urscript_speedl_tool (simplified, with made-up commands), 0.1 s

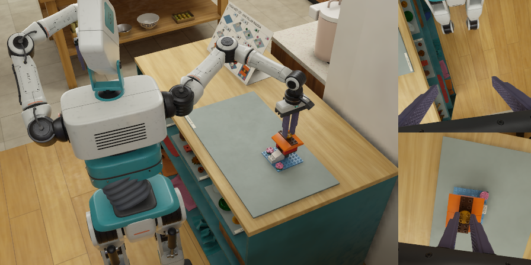R 330 1216 1351, 0 100 0, -90 0 -44, 24. L -441 994 1559, 0 100 0, -95 0 -32, 128. Base. Camera 2165, -2 67 75, 100 3 0

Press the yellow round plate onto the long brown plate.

right: speedl(in_tool([-0.001, 0.000, 0.033, 0.00, 0.00, 0.00]), a=5)
right: rq_move(255)
left: speedl(in_tool([0.000, 0.000, 0.000, 0.00, 0.00, 0.00]), a=5)
left: rq_move(0)
set_base([0.000, 0.000, 0.00])
